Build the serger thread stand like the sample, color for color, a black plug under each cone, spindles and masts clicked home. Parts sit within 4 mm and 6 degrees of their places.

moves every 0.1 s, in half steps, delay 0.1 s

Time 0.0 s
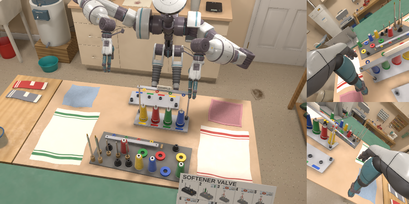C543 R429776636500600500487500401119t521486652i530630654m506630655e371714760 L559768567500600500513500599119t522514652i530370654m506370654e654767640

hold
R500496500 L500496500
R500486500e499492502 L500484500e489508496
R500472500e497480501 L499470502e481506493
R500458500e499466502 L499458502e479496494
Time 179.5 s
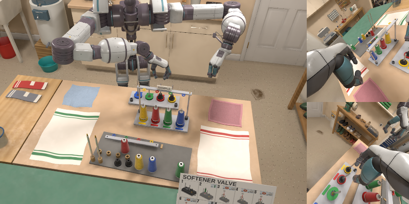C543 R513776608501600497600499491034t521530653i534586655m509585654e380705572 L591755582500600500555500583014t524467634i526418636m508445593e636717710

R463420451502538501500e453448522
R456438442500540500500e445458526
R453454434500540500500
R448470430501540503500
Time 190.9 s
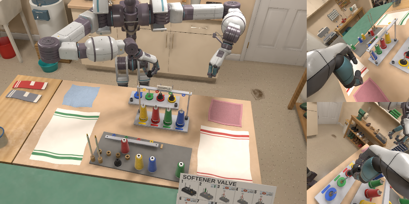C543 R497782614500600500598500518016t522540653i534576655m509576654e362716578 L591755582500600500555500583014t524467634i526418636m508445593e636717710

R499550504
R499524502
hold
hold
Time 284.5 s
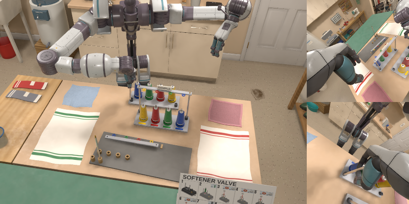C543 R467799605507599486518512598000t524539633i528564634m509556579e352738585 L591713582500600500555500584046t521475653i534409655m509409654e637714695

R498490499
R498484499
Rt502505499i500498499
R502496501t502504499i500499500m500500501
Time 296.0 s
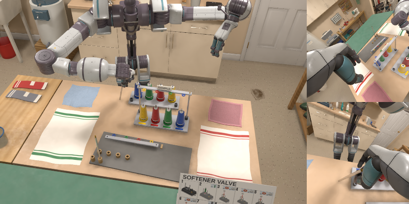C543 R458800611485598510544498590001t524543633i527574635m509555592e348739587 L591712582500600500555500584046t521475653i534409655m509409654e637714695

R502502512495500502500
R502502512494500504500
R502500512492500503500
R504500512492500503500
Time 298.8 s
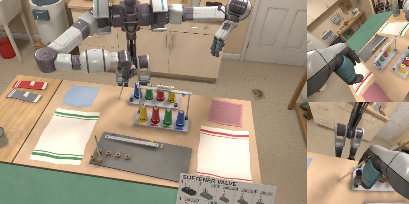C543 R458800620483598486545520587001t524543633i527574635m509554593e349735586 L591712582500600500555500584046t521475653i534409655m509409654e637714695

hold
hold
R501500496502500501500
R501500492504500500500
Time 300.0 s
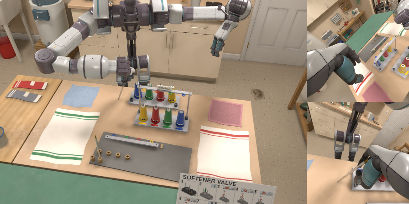C543 R458800613485599505545502589001t524543633i527574635m509554593e348737587 L591712582500600500555500584046t521475653i534409655m509409654e637714695

R491498479512500496500e488502508
R491500484510500495500e491500507
R494500489508500497500
R496502494
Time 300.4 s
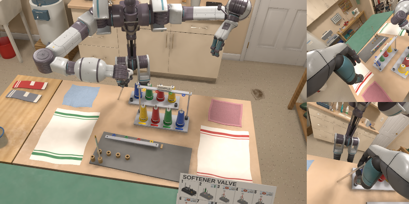C543 R456799610488598514545492589001t524543633i527574635m509554593e345739590 L591712582500600500555500584046t521475653i534409655m509409654e637714695

hold
R501500498500500500500
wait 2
Rt500501500i500499500
Rt500505500i500496500
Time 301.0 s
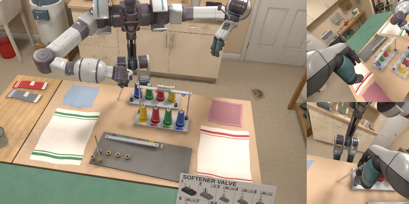C543 R456799609489598515545492589001t524543633i527574635m509554593e345739590 L591712582500600500555500584046t521475653i534409655m509409654e637714695

hold
Rt500500501i500498500
Rt500500499i500499499m500500499
Rt501502498i501497498m500500497
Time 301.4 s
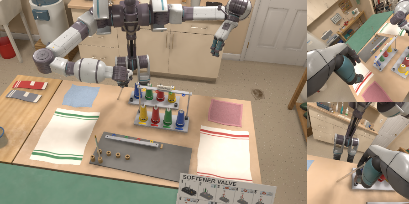C543 R456799609489598515545492589000t524545634i527572636m509554593e345739590 L591712582500600500555500584046t521475653i534409655m509409654e637714695

Rt501505497i501495497m500499496
Rm500500496
Rt501506498i501495498m500500496
Rm500500496
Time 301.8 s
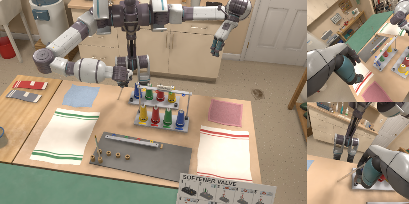C543 R456799609489598515545492589000t524545632i527571634m509554588e345739590 L591712582500600500555500584046t521475653i534409655m509409654e637714695

Ri501495498m500500496
Ri501494498m500500496
Rm500500496
R500498500m500500496
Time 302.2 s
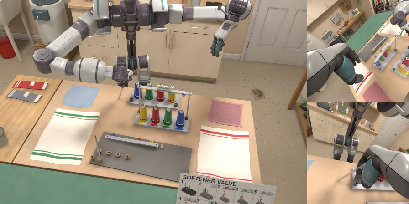C543 R456799609489598515545492589000t524546633i527571635m509554584e345739590 L591712582500600500555500584046t521475653i534409655m509409654e637714695

R497492501499500497500t501506497m500501497
R492484503498500495500
R488472504497500490500m500502498
R488462504496500488500
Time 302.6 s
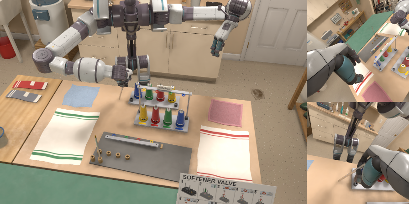C543 R455797609491599514544492589000t524546633i528571635m509555580e342738591 L591712582500600500555500584046t521475653i534409655m509409654e637714695

R493456502495502485500
R498452499494502483500
R505456498494500483500e476482516
R510460495494500483500e482484512
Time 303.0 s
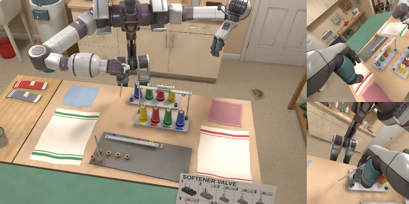C543 R454789610501599510544490589000t524546633i528571635m509556578e337736595 L591712582500600500555500584046t521475653i534409655m509409654e637714695

R518470492494500483500e488492508
R521480491494500483500
R524490488495500485500
R529496488498500488500
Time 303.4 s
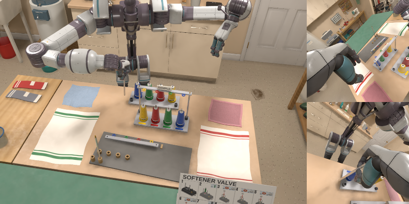C543 R459782608515599505542489590000t524546633i528571635m509556578e334734597 L591712582500600500555500584046t521475653i534409655m509409654e637714695

R531502486498500493500
R532506489
R525508491
R517508496
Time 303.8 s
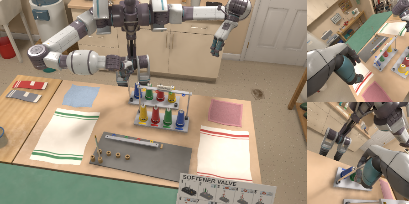C543 R465783605519598504542488590000t524546633i528571635m509556578e339736593 L591712582500600500555500584046t521475653i534409655m509409654e637714695

R507504498
hold
hold
hold
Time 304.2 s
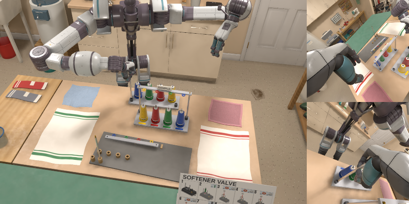C543 R467783605519598504542488590000t524546633i528571635m509556578e340737593 L591712582500600500555500584046t521475653i534409655m509409654e637714695

hold
R502504501499500502500
R504508501
R504510501499500504500
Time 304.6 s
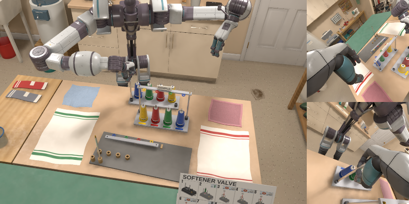C543 R467784605518598504542489590000t524546633i528571635m509556578e340737593 L591712582500600500555500584046t521475653i534409655m509409654e637714695

R504510501
R502506501
R500506500
R500506500
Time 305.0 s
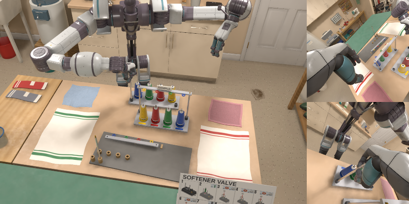C543 R467786605517599503542490590000t524546633i528571635m509556578e341737592 L591712582500600500555500584046t521475653i534409655m509409654e637714695

R500506500e501496498
R500504500
R500504500
R500508500
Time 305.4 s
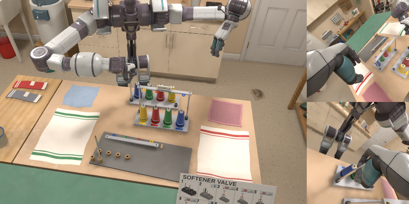C543 R467787605517599503542490590000t524546633i528571635m509556578e341737592 L591712582500600500555500584046t521475653i534409655m509409654e637714695

R500510500
R500510500
R500508500
R500508500
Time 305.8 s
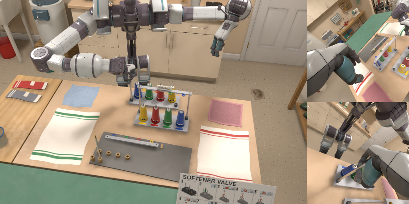C543 R467789605517599504542490590000t524546633i528571635m509556578e341738592 L591712582500600500555500584046t521475653i534409655m509409654e637714695

R500508500
R500508500
R500506500
R500506500
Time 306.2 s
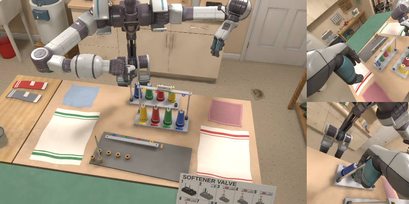C543 R467791605517599503542490590000t524546633i528571635m509556578e341739592 L591712582500600500555500584046t521475653i534409655m509409654e637714695

R500506500
R500506500
R500504500
hold
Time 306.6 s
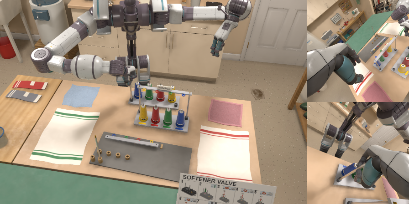C543 R467792605517599503542490590000t524546633i528571635m509556578e341740592 L591712582500600500555500584046t521475653i534409655m509409654e637714695

hold
Rt501503499i500497499
Rt500501500i500499500
Rt500499500i500501500
hold
R500502500t500499500i500501500
